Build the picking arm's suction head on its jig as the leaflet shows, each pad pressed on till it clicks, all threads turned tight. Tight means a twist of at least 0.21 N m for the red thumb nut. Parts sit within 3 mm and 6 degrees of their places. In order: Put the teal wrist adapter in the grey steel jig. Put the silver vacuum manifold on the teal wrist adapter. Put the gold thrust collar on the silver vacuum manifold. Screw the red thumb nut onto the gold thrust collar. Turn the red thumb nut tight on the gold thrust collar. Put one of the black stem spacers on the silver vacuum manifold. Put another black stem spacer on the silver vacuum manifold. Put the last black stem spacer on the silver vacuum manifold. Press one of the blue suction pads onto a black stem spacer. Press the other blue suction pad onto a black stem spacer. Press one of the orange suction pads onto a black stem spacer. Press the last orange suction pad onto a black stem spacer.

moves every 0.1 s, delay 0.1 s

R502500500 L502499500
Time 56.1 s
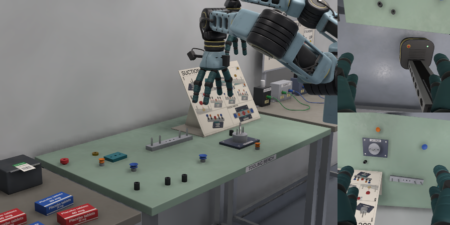C515 R555560691500600500438500421112t519434631i519566631m481566631r481434631e630523697 L531579598500600500562500579112t519566631i519434631m481434631r481566631e558528526

hold
L500500502502500501500
L497502505505500503500e501500499
R502499500 L494504510508500504500e502501497
L491505514512499506500e504501495
L488506518516499508500e505504493
L485505523520500510500e506506490
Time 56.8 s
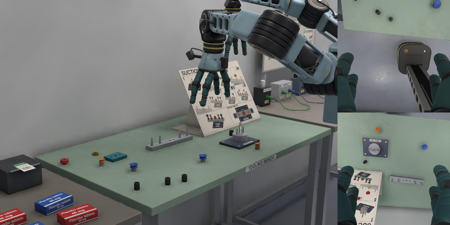C515 R555560691500600500438500421112t519434631i519566631m481566631r481434631e630523696 L528581602495599510561495579112t519566631i519434631m481434631r481566631e559528525

L484503527523501512500e506508488
L483499532527502514500e506510487
L483494536531503516500e507513485
L483487538534506519500e508516483
L484479539537509523500e508519483
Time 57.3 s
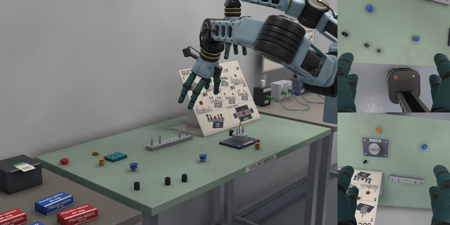C515 R555560691500600500438500421112t519434631i519566631m481566631r481434631e630523697 L520581615478587544565479573112t519566631i519434631m481434631r481566631e562532519

L483471537537515531500e506523484
L481463532534521545500e504528485
L480462524525526560500e501531487
L484467516513528572500e499530490
L490478510501528580500e496529495
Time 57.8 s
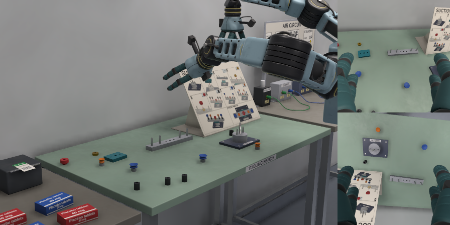C515 R555560691500600500438500421112t519434631i519566631m481566631r481434631e630523697 L510567629460538584590500543112t519566631i519434631m481434631r481566631e564543513

L498489508493526584500
L507498510489525586500
L520505513489527586500e489527503
L535510515490530584500e488524505
L550516515491535580500e488520507
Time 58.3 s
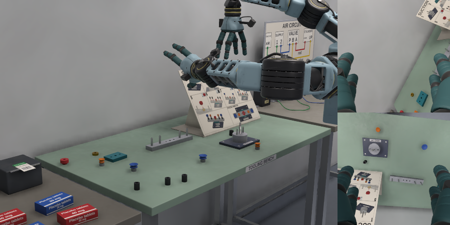C515 R555560691500600500438500421112t519434631i519566631m481566631r481434631e630523696 L512563634474504596536593506112t519566631i519434631m481434631r481566631e561554513

L560523512491539576500e487517509
L564532505490544570500e487514510
L560543495487546564500
L549552483482546559500
L533560473477544554500
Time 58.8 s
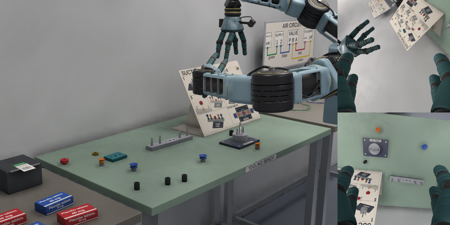C515 R555560691500600500438500421112t519434631i519566631m481566631r481434631e630523696 L537576637526517595436577504112t519566631i519434631m481434631r481566631e556559517

Re499501499 L515563464472541550500e487505513
L497561457469536546500
L482556452466532543500
L469548449465527540500
L462534451466520535500
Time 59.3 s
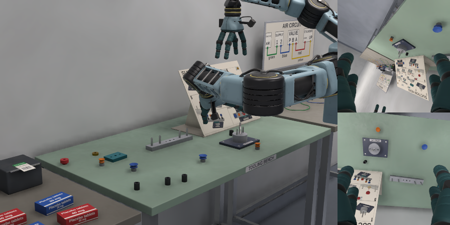C515 R555560691500600500438500421112t519434631i519566631m481566631r481434631e630523697 L540603620539574555408526529112t519566631i519434631m481434631r481566631e552561521

Re499501499 L460522455469515530500e490496511
L461512459472511526500
L464505464475508522500
L470500470479505518500
L477497477484503514500
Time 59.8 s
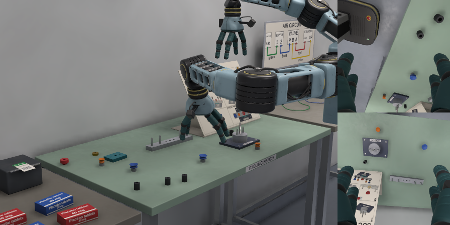C515 R555560691500600500438500421112t519434631i519566631m481566631r481434631e630523697 L523612601511598513409505542112t519566631i519434631m481434631r481566631e549560524

L484496484489502510500
L492497491493501506500
hold
hold
hold
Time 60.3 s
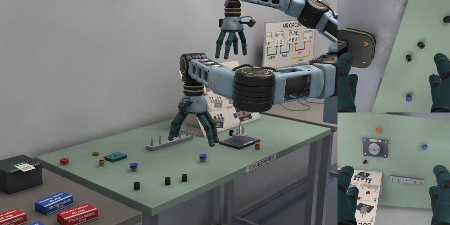C515 R555560691500600500438500421112t519434631i519566631m481566631r481434631e630523697 L517611595501600500410501544112t519566631i519434631m481434631r481566631e548560525

hold
hold
hold
L503498500
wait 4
B504501498
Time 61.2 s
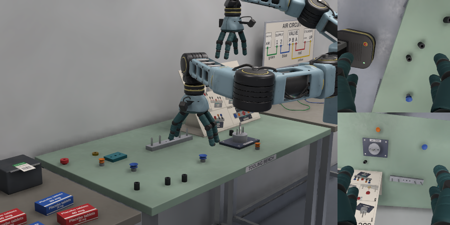C515 R555560691500600500438500421112t519434631i519566631m481566631r481434631e630523697 L517610595500600500410500544112t519566631i519434631m481434631r481566631e548559525

B511503494
B520505490
L499501502500500500500 B528507485
B537509481
L500500502 B543510477
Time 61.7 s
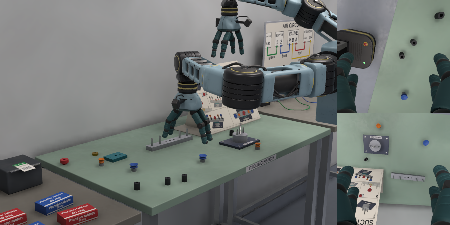C515 R550560698500600500436500423112t519434631i519566631m481566631r481434631e623524702 L508610603500600500412500547112t519566631i519434631m481434631r481566631e534560535

B549511475
B553512473
B556513471
B557513470
B557513470
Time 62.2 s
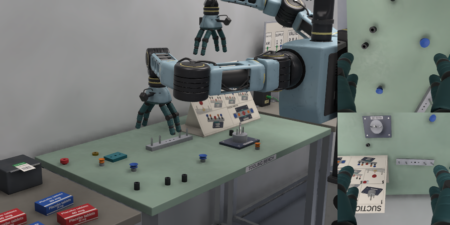C515 R535560720500600500429500430112t519434631i519566631m481566631r481434631e608523717 L484611630500600500417500555112t519566631i519434631m481434631r481566631e503560559

B555512472
B552512473
B547511475
B542510478
B535508482
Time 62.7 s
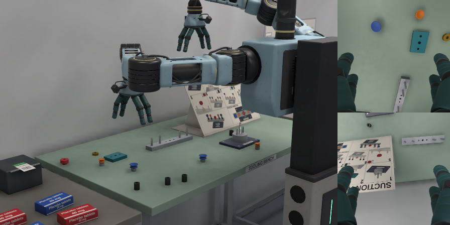C515 R522560743500600500422500437112t519434631i519566631m481566631r481434631e595523733 L463611658500600500423500563112t519566631i519434631m481434631r481566631e476559585

B527506486
B519504490
B510503495
hold
hold
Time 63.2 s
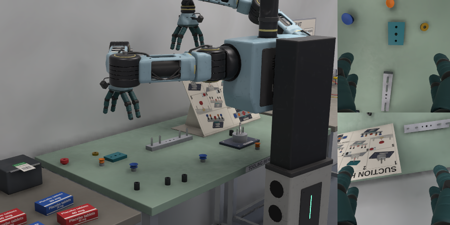C515 R518560753500600500420500440112t519434631i519566631m481566631r481434631e592523738 L455611670500600500425500566112t519566631i519434631m481434631r481566631e468559594

hold
hold
hold
hold
hold
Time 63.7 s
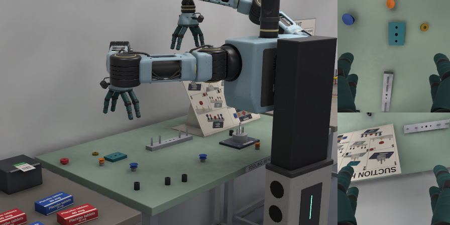C515 R518560753500600500420500440112t519434631i519566631m481566631r481434631e591523738 L455611670500600500425500566112t519566631i519434631m481434631r481566631e467559594

hold
Rt500507500i500493500m500493500r500507500 L499507498t500493500i500507500m500507500r500493500
Rt500512500i500488500m500488500r500512500 L495517497t500488500i500512500m500512500r500488500
Rt500511500 L490530496t500488500i500512500m500512500r500488500
Rt500511499i500489499m500489499r500511499 L487538494t500489500i500511500m500511500r500489500
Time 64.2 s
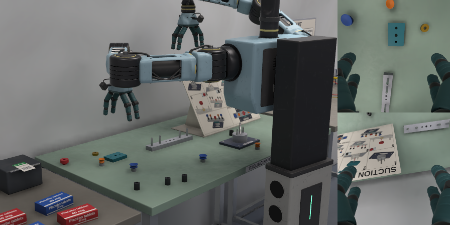C515 R518560752500600500420500440099t519443631i519558632m481558632r481442632e591523738 L454614669500600500425500566099t519557631i519442631m481442631r481558631e468560594

Rt500511500i500489500m500489500r500511500 L488543494t500489500i500511500m500511500r500489500
Rt500511500i500489500m500489500r500511500 L490542494t500489500i500511500m500511500r500489500
Rt500512500i500488500m500488500r500512500 L494536496t500489500i500511500m500511500r500489500
Rt500512500i500489500m500489500r500511500 L497527498t500497500i500504500m500504500r500496500
R502500500t500512500i500489500m500489500r500511500 L500516499t500486499i500522498m500522498r500478498
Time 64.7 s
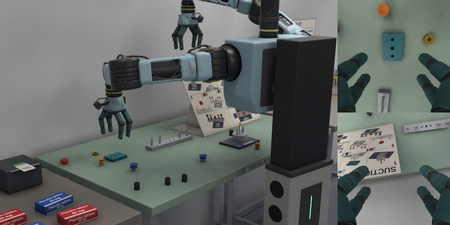C515 R518560752500600500420500440067t519460631i519542631m481542631r481458631e591523738 L449631667501600500425501566068t519541631i519457631m481457631r481543631e468563594

Rt500512500i500488500m500488500r500512500 Lt500496500i500505500m500505500r500495500
Rt500512500i500488500m500488500r500512500 Lt500483497i500524496m500524496r500476496
Rt500505500i500488500m500488500r500512500 L501499500t500505500i500494500m500494500r500506500
Rt500505500i500494500m500494500r500505500
Rt500503500i500494500m500494500r500506500
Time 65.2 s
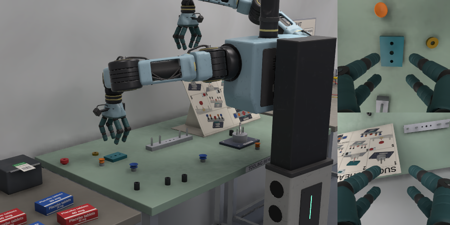C515 R518560752500600500420500440035t519475631i519526631m481526631r481474631e591523738 L449634667500600500425500566044t519532631i519471630m481471630r481529630e468563594

Rt500505499i500495499m500495499r500505499
Rt500510497i500486496m500486496r500515496
R504499499t500501500i500499500m500499500r500502500
Rt500498501
hold
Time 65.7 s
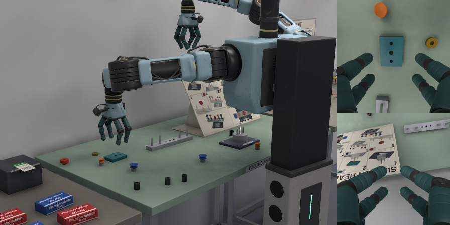C515 R518560752500600500420500440020t519482630i519517630m481517630r481483630e592523738 L449634667500600500425500566060t519539631i519462631m481462631r481538631e468563594

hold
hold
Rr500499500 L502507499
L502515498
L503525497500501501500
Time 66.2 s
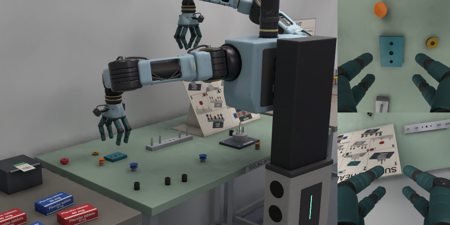C515 R518560752500600500420500440027t519479631i519521631m481521631r481479631e592523738 L449636667500600500425500566060t519539631i519462631m481462631r481538631e468564595

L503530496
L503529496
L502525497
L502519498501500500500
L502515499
